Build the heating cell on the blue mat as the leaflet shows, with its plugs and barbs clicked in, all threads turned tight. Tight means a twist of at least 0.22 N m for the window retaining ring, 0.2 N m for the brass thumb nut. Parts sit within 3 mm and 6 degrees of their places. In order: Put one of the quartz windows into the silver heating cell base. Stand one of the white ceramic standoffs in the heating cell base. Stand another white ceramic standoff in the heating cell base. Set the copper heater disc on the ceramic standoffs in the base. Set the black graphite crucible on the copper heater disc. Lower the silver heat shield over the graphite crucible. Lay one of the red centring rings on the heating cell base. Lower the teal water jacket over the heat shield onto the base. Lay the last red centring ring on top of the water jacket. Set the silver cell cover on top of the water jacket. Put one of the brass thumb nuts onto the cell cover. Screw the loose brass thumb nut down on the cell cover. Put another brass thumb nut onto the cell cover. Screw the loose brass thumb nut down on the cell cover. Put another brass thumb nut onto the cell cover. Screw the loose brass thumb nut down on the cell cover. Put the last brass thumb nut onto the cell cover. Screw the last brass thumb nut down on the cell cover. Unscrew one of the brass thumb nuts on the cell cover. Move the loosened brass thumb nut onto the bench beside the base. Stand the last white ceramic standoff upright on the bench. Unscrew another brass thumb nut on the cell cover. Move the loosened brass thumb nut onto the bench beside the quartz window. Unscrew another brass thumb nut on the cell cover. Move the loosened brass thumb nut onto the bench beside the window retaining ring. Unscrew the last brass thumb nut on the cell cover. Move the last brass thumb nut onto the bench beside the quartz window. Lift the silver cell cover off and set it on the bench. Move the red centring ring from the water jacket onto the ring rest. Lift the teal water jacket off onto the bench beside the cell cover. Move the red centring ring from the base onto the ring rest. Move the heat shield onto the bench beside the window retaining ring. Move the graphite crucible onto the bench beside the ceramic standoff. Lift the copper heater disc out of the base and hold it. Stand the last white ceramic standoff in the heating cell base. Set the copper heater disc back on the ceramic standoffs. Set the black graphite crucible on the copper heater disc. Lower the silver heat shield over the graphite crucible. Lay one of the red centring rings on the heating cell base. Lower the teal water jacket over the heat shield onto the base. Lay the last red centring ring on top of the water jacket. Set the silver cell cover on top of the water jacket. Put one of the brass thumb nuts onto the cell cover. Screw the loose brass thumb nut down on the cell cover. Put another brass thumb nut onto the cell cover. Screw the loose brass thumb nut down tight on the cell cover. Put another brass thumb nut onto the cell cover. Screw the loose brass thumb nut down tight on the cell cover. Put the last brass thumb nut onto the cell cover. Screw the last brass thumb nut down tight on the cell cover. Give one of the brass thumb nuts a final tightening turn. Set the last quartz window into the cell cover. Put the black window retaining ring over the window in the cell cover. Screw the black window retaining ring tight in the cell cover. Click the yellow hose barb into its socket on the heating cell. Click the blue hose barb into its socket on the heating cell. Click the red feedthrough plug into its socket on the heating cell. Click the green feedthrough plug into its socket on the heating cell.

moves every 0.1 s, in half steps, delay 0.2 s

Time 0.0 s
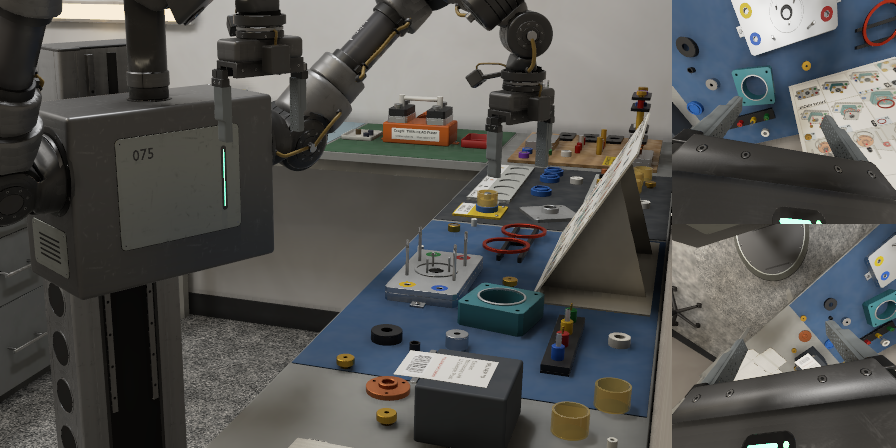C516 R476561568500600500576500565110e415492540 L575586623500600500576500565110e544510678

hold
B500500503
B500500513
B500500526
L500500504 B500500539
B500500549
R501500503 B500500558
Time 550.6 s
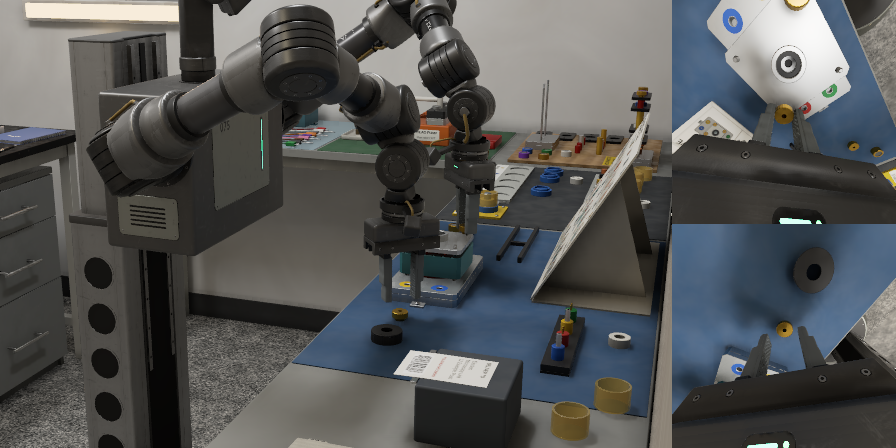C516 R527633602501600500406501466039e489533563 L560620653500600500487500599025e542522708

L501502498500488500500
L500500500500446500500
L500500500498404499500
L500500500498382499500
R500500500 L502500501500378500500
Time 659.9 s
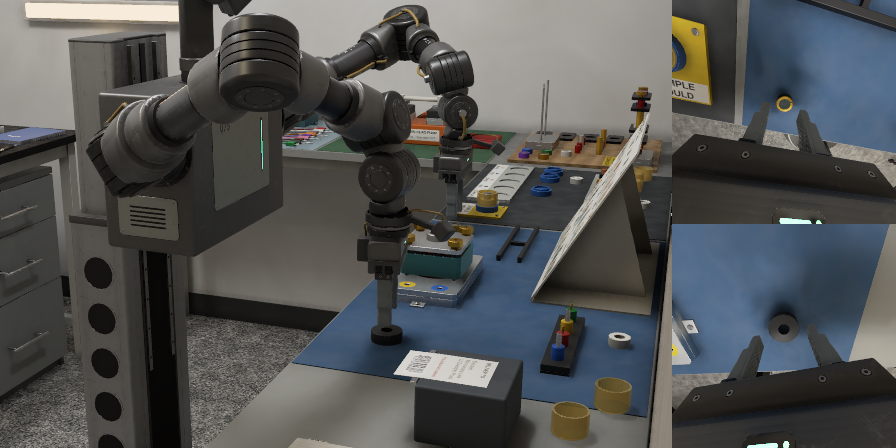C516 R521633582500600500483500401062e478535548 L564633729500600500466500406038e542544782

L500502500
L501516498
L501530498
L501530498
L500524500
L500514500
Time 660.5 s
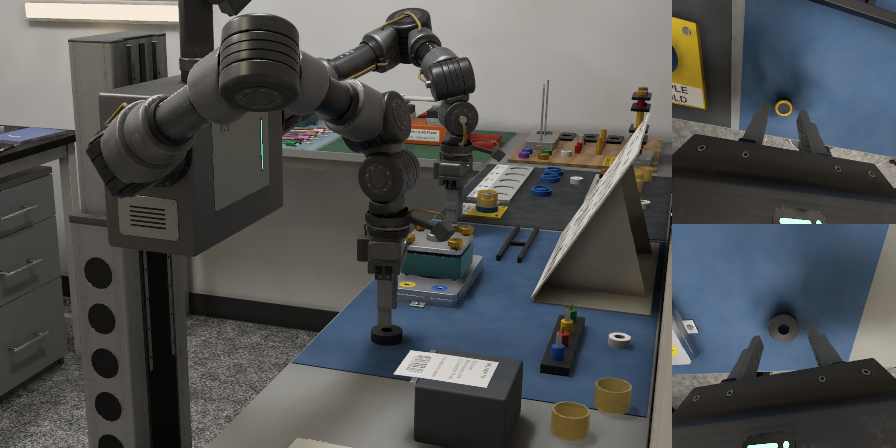C516 R521633582500600500483500401062e478535548 L564638729500600500466500406038e543546781

L498510499500500500483e506516502
Le504514502
hold
hold
R500494500 L500494500
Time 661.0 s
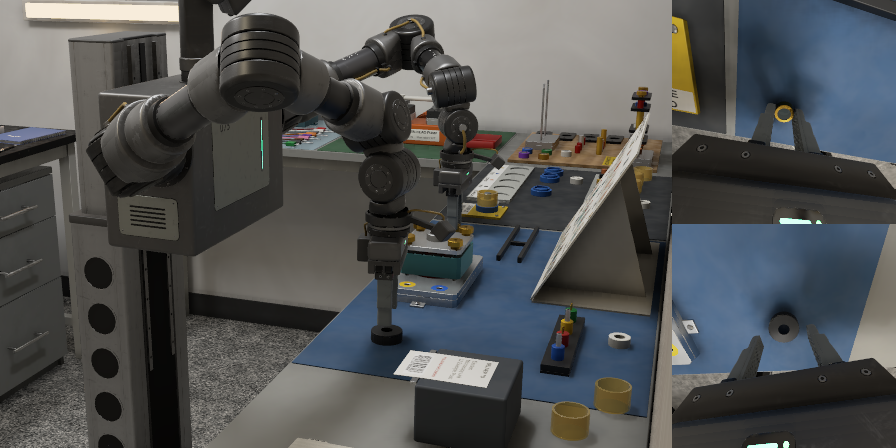C516 R521633582500600500483500401062e478535548 L564641728500600500466500406025e544549781

R500474500 L500472500500500500496
R500452500 L500446500
R500442500 L498414490
R498448499 L492394473500502500500
R498470499 L485414436502506501500e500434448
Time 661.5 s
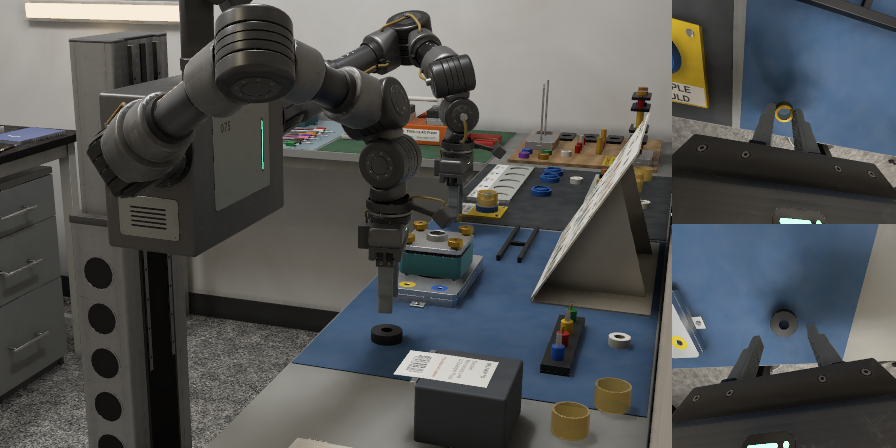C516 R521625582500600500483500401062e475530549 L564630728500600500466500406024e542544782

L477448398502508501500e519440413
L474472375502508501500e529450393
L472482369499508502500e529464387
L472484369497508501500e524472384
L471486371497508501500e518478382
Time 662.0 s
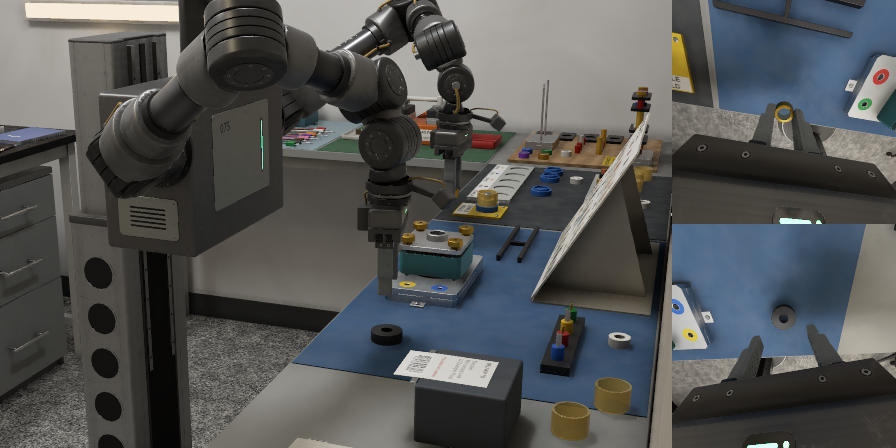C516 R521621582500600500483500402062e473528549 L558616702500600501460501408024e546530760

L471486371498506499500e511480379
L472486369500506500500e503484378
L470486369500508500500e493486376
L471486371498508499500e486490382
L474490385498508499500e482496393
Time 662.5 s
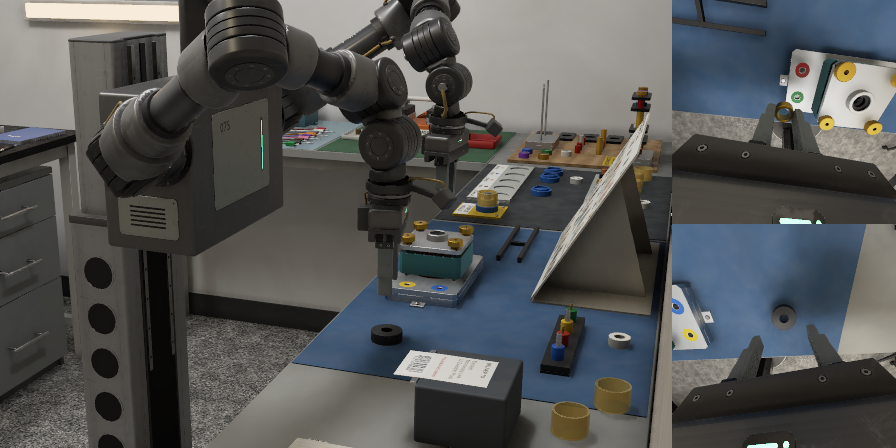C516 R521621582500600500483500401062e473528549 L551612668500600501454501411024e547525727

L478496400497506501500e482502406
L486512434
L492524466498502499500
L498524490
L500514500
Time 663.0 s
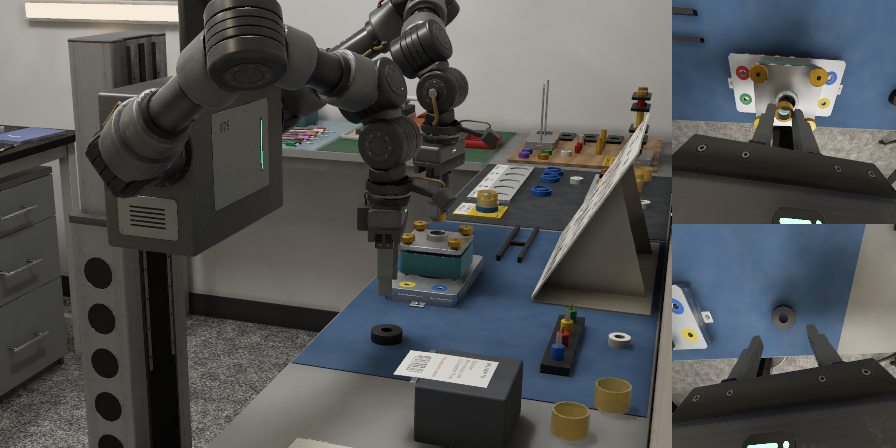C516 R521621582500600500483500402062e473528549 L546613646500600500450500413024e545526707

hold
L500502500
hold
hold
hold
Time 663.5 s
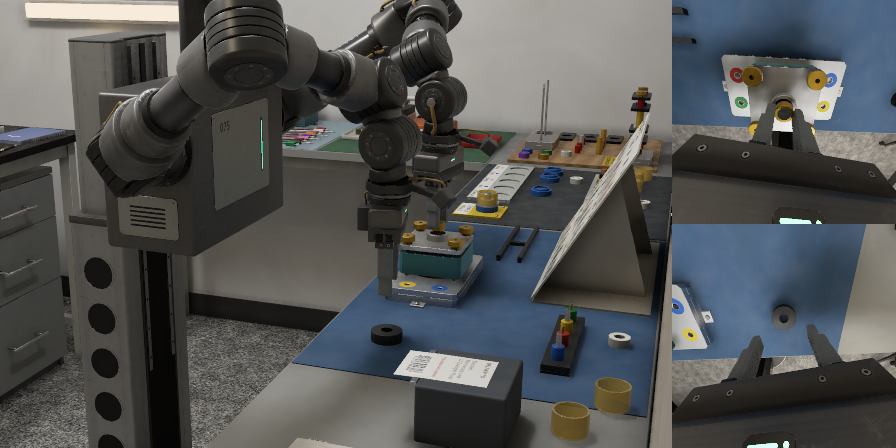C516 R521621582500600500483500401062e473528549 L546616646500600500450500414024e545527706

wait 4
L499502502
L498506504
L499508502
L499510502
L500510500
L500510500
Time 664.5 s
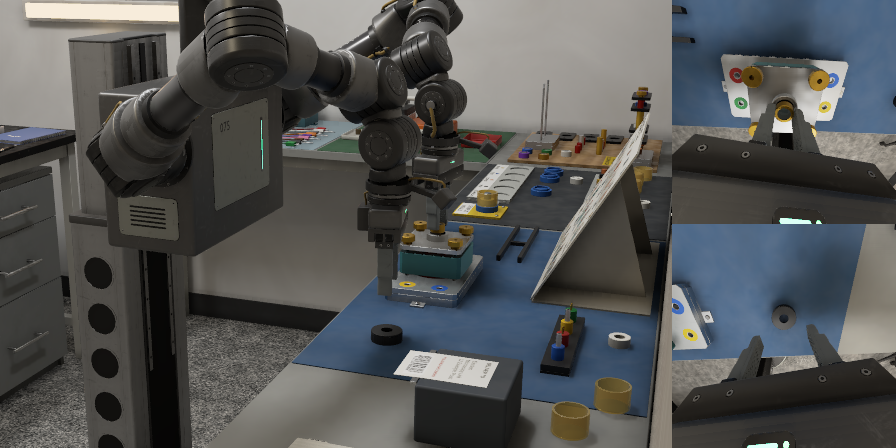C516 R521621582500600500483500401062e473528549 L546617646500600500450500414024e546528706

L499510502
hold
hold
L499502502502500501510
L499502502502500501507
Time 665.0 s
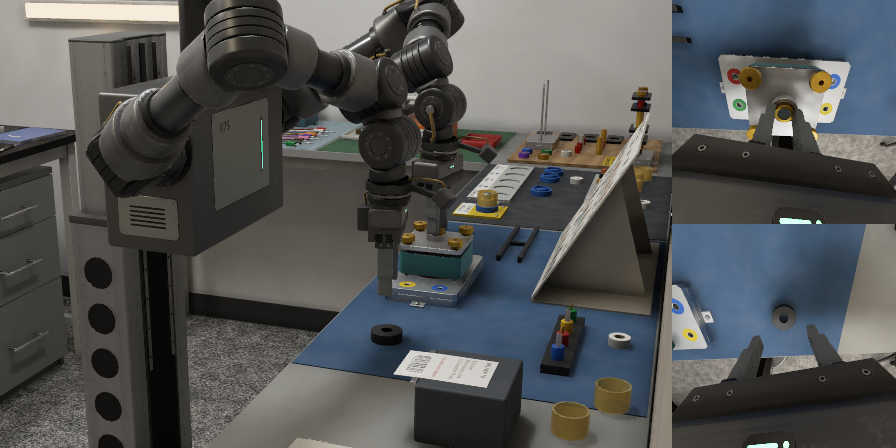C516 R521621582500600500483500402062e473528549 L546619646500600500450500414025e546529706

hold
L500500500
R500498500500498500500 L500496500
R500498500500484500500 L500478500
R500504500500472500500 L500460500
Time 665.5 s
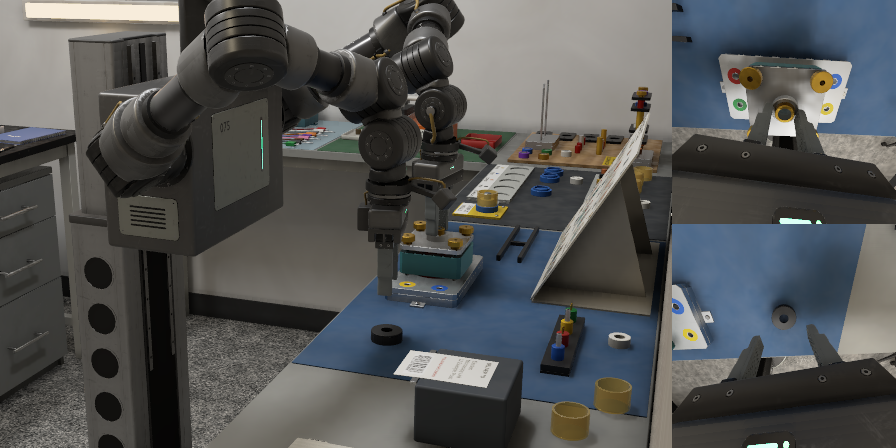C516 R521621582500600500483500401062e473528549 L546619647500600500450500414032e546529706

R499530502500476500500e509510499 L498454499
R499554502500486500500 L500460500
R501554498 L501478498
R503538499501498498500 L501492498
R500524500
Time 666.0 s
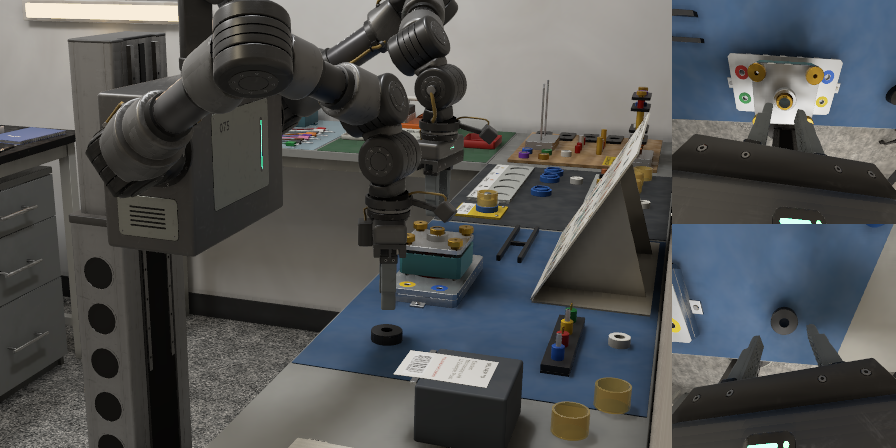C516 R521629582500600500500500400062e476532549 L546609646500600500450500414032e543524707

R497512501 L499500502
R500504500
R500502500
hold
hold
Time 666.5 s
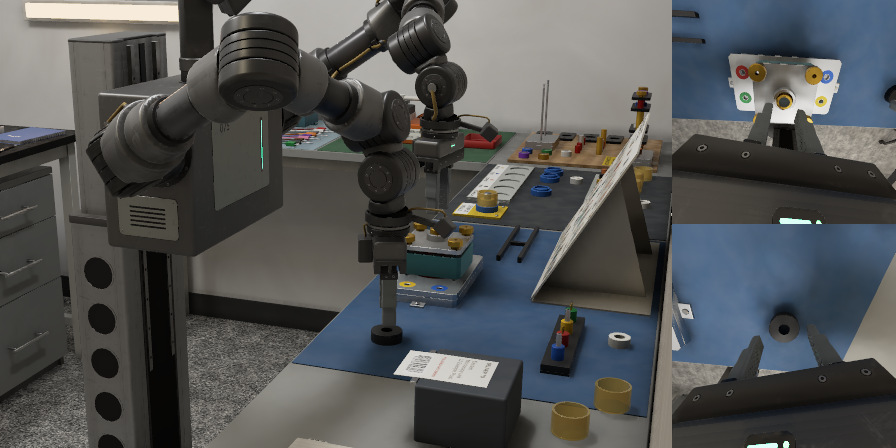C516 R521633582500600500500500400062e477534548 L546609646500600500450500414032e543524707

R500518500
R500534500499500502500
R498536499
R500528500
R499518502e506524492
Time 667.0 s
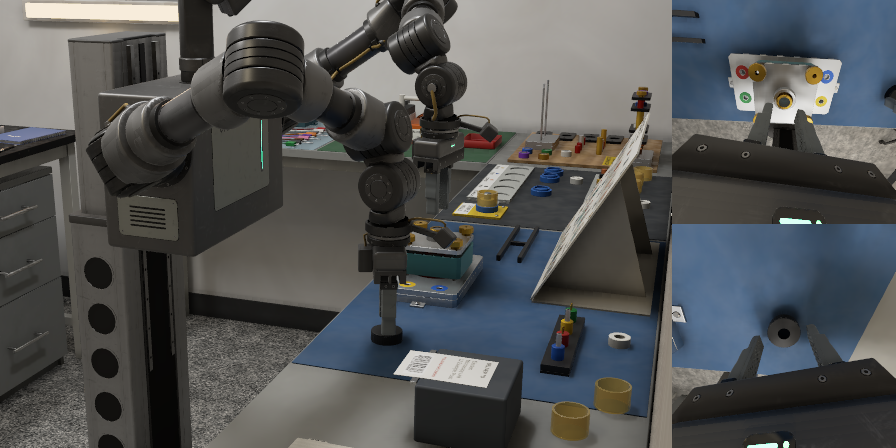C516 R521638582499600500500500400062e480538548 L546609646500600500450500414032e543524707

R500510500e503524488 L498498499498500499500
hold
R500502500 L500500500
hold
R499500502500500500481
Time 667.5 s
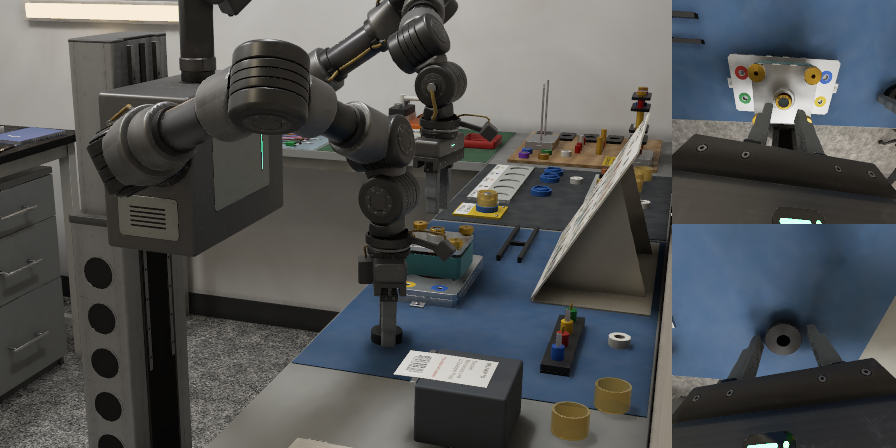C516 R521641582500600500500500400062e481542546 L546609646500600500450500414032e543524707

hold
hold
hold
hold
hold
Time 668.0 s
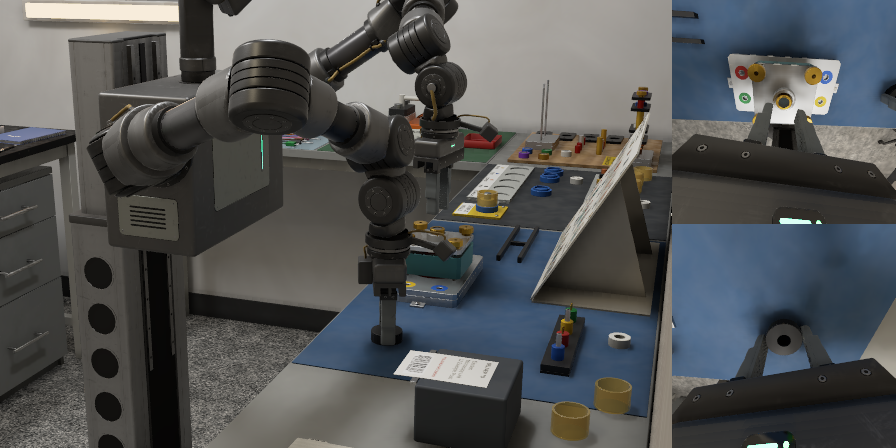C516 R521641582500600500500500400047e481542546 L546609646500600500450500414032e543524707

R500486500500500500494
R500464500
R500436500
R500408500
R500394500
R499394502
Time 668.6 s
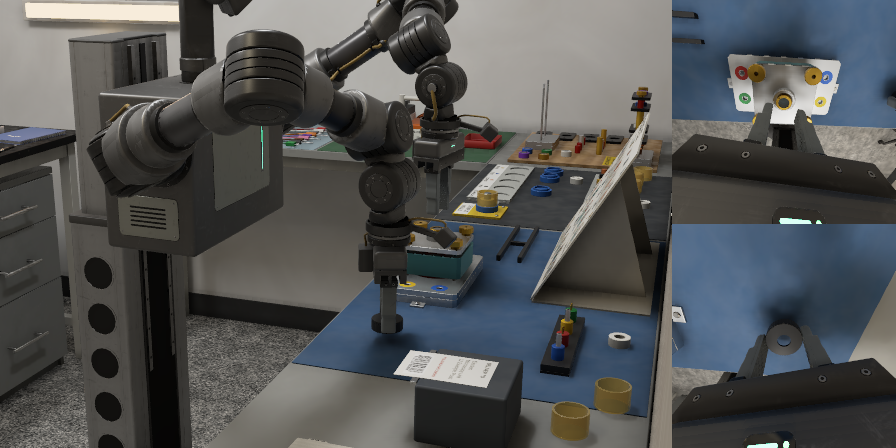C516 R521632582500600500500500400047e476535547 L546609646500600500450500414032e543524707

R500412500e470444520
R500436500
R500462500
R500484500
L500500500
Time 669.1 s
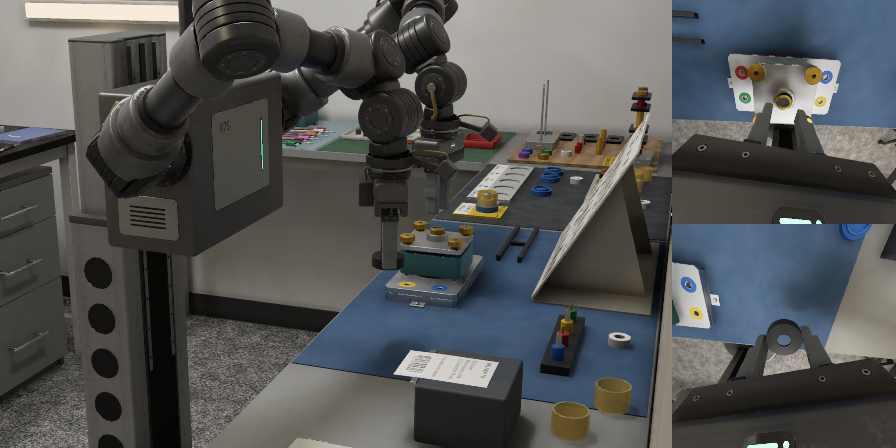C516 R521609582500600500500500400047e469522551 L546609646500600500450500414032e543524707

hold
hold
B504500504
B517500515
B532501529
